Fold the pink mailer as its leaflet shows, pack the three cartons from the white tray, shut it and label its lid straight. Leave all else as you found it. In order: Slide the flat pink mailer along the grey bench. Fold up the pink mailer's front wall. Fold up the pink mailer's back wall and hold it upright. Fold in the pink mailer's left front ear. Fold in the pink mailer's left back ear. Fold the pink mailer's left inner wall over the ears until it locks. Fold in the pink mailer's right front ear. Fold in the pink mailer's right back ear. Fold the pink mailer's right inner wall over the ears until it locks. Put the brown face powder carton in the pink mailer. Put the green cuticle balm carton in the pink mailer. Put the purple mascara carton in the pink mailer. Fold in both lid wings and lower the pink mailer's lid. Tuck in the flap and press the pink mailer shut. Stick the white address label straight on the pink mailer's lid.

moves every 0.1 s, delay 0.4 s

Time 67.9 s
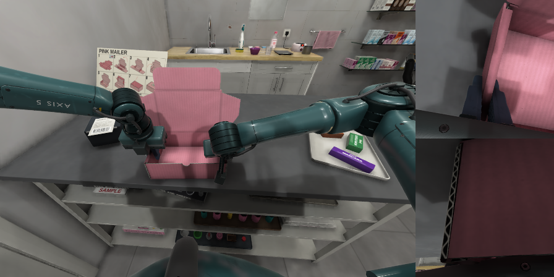C539 R514599348509578562401513498020e582539315 L456595340500597525600500501009e401511285

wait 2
R500510503504501502500
R499502503505501506500
R499494503505501508500
R499489503504501508500e512494495
R499490502504500505500e506496497
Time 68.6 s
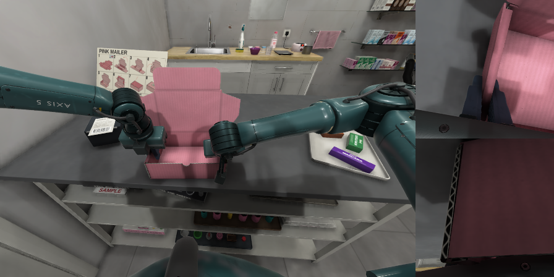C539 R514599348507579561401510498020e583539314 L456595340500597525600500501009e401511285

Re503498499
hold
hold
R500486493497500500506
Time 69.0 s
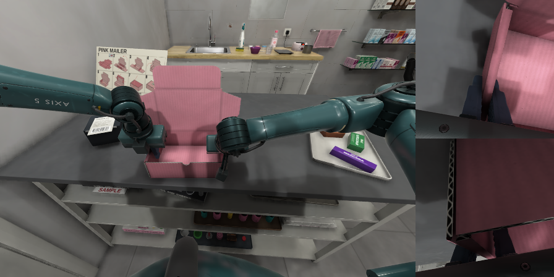C539 R514595348500577563400501499020e587537312 L456594340500597526600500501009e401511285

R500472486494500500500
R501466483493500500500
R503469484493501500540 L500500502
R516475489493504502540 L502500510500498500500
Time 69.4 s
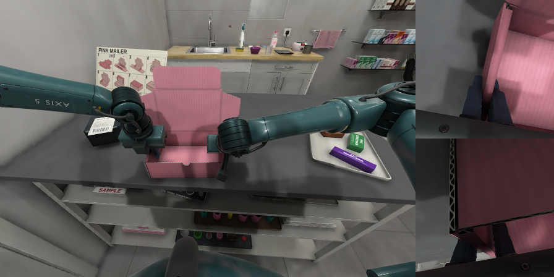C539 R513593347500578563400500499026e587536312 L456594340500597526600500501009e401511284

R529482493493508505536 L504500518500496500500
R536486495492510506500 L506500522501495500500
R536486495492510505500 L506500523501495500500
R535485495492510505500 L505500523500495500500
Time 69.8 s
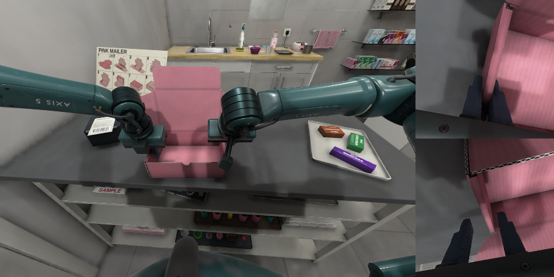C539 R516579340500584555400499501044e592529309 L457594342499597525600500502009e403511286

R537486498493511505500 L504500521500495500517
R545493509495517503500 L503501513e510501506
R552499521496522501500
R556503526497525500500 L500500501501500500500
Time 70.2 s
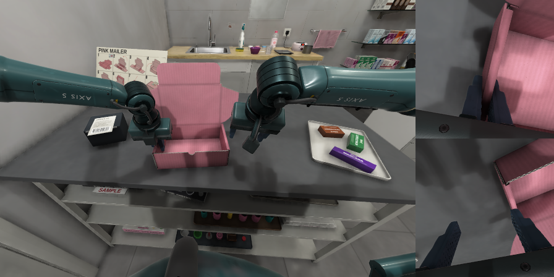C539 R532572338500590544402491517071e605529299 L459594351497597525600500509009e408514291

R556503527498526499500e512503487 L500497499
R554503525498525499500e508500490 L500480497
R552502524498523499500 L499463494500499500500
R550502523498523499500 L495457493500493498500
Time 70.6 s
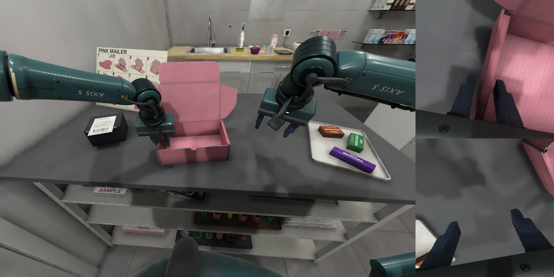C539 R553571345509592537412490546071e614532291 L460594355497597525599500512026e411514292

R550502523498523499500 L489460494500486496500
R550502524498523499500 L482467495500478494500
R549502524499523500500 L478473495501473493500e488486483
R549502523499522500500 L476477496501471493500e489487482
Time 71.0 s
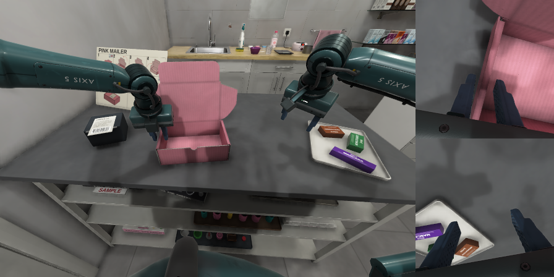C539 R576572355522593528434493575071e617533288 L459581353497597526599499516026e408508288

R549503523498522499500 L476477496501471493500e489490483
R548503524498523499500 L476477496501471492500e489492484
R546502524498522499500 L476478497501472492500e490492484
R538502519499518499500 L480482497500476494500e492494488
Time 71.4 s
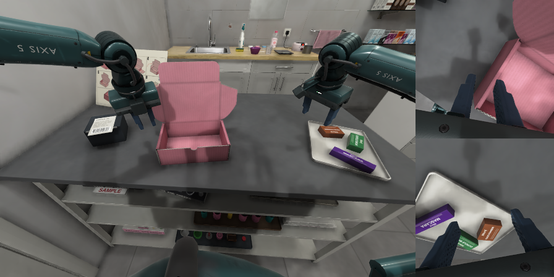C539 R599573365530594516464496593071e615533290 L450568350497597526585489551026e403503280

R529502515499514499500 L485485498500482496500e495495491
R525502514500511500500 L487487498500485496500e495497492
R521501512500509500500 L489490498501487497500e494501494
R511501507500505499500 L494495499500492498500
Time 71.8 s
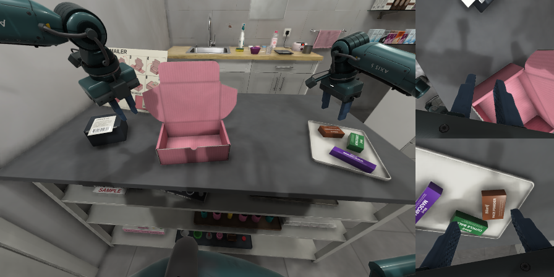C539 R619574374534594502495499600071e607533299 L440559349497597526556480580026e399499274

hold
R500500502500500499500 L500500500
hold
hold
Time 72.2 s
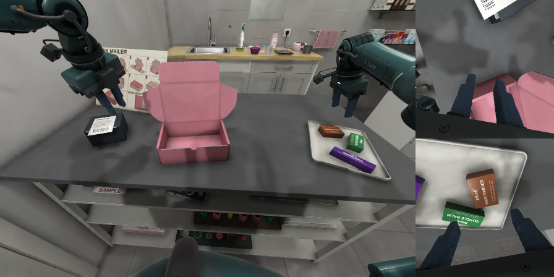C539 R628574378533594497509500600071e597533306 L436555348497597526539478589026e397499271

R499510500
R499518500
R500514500
hold
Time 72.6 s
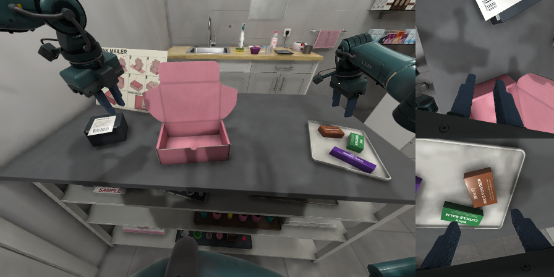C539 R628574378534594497509500600071e596533307 L436555348497597525539478589026e396499271

hold
hold
hold
R502518500
